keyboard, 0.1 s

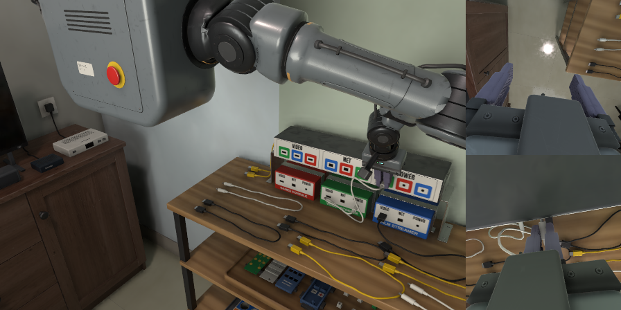R 383 542 849, 24 91 33, 80 0 -60, 10. L -280 346 1255, 0 100 0, 80 0 -61, 94. Base. Camera 704, -2 46 89, 100 5 0

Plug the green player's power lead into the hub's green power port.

R> d2 w3 x10
